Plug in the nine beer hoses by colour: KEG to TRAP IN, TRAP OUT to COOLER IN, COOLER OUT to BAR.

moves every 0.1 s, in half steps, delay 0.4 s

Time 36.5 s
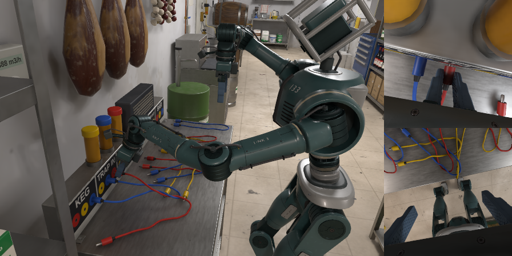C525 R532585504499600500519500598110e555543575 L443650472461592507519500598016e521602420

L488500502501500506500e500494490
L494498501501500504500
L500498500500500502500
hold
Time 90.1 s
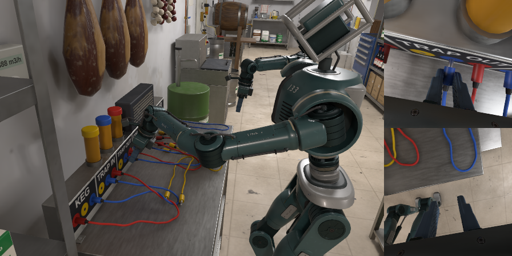C525 R563630591486599502518500598032e641574616 L450651498458590509520500598016e520600434

L486500503
L478500504
L476500504501502504500
L476502504501502506500
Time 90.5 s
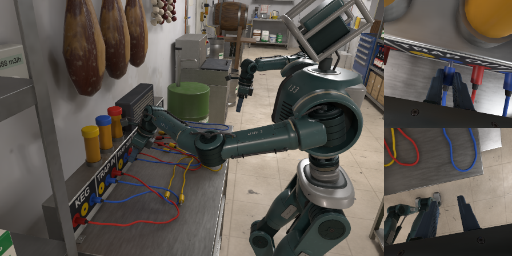C525 R563630591486599502518500598032e641574616 L450651498459591508520500598016e520600435

L471502506
L471502506
L472502505503500506500
L469502506
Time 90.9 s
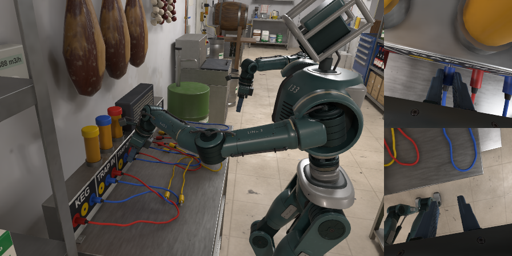C525 R564630591486599502518500598032e641574616 L449651498459591508520500598016e520600437

hold
L471502506
L478500504501500506500
L488500502501500504500
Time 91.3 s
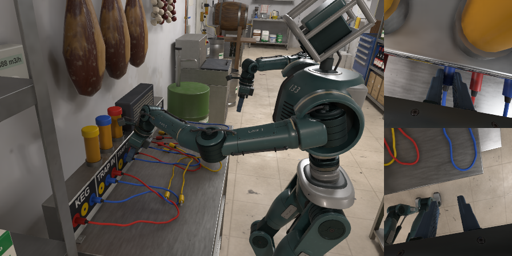C525 R564630591485599502518500598032e641574616 L448651498459591508520500598016e520599439

L494500501
L498500500502500502500
L498498500
hold
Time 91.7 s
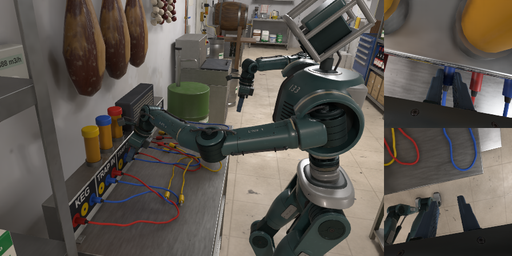C525 R564630591486599502518500598032e641574616 L448651498459591508520501598016e520599439

hold
L500500500500500500516
hold
L500500502
